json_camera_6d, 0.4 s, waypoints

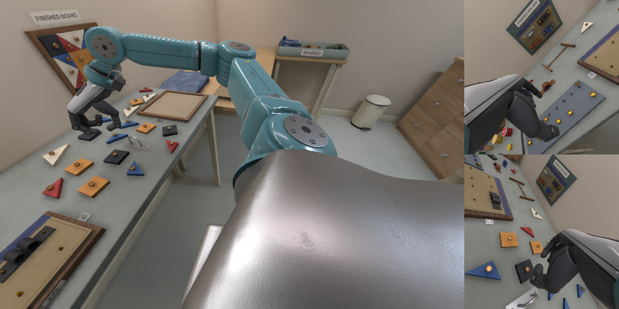R -357 -62 437, 0 71 71, -93 26 -26, 8, tips 18 30 106, 18 63 107, 6 43 75. L -404 388 -30, 0 70 71, 97 17 -17, 47, tips 15 -5 124, 16 -89 125, 6 -44 74. Base. Head -76 46. Camera 381, 0 -70 -72
{"right": {"position": [-0.357, -0.062, 0.437], "rotation": [0.367, 0.656, -0.659, -0.930, 0.258, -0.261], "gripper": 0.008, "thumb": [0.018, 0.030, 0.106], "index": [0.018, 0.063, 0.107], "middle": [0.006, 0.043, 0.075]}, "left": {"position": [-0.404, 0.388, -0.030], "rotation": [0.238, -0.693, 0.680, 0.971, 0.169, -0.167], "gripper": 0.047, "thumb": [0.015, -0.005, 0.124], "index": [0.016, -0.089, 0.125], "middle": [0.006, -0.044, 0.074]}, "base": [0.000, 0.000, 0.000], "head": [-1.328, 0.798]}

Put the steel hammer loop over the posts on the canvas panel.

{"right": {"position": [-0.357, -0.061, 0.436], "rotation": [0.367, 0.658, -0.658, -0.930, 0.260, -0.259], "gripper": 0.008, "thumb": [0.018, 0.030, 0.106], "index": [0.018, 0.064, 0.107], "middle": [0.006, 0.043, 0.075]}, "left": {"position": [-0.405, 0.389, -0.030], "rotation": [0.238, -0.695, 0.678, 0.971, 0.170, -0.167], "gripper": 0.047, "thumb": [0.015, -0.004, 0.124], "index": [0.016, -0.090, 0.125], "middle": [0.006, -0.044, 0.074]}, "base": [-0.002, -0.005, -0.006], "head": [-1.325, 0.798]}
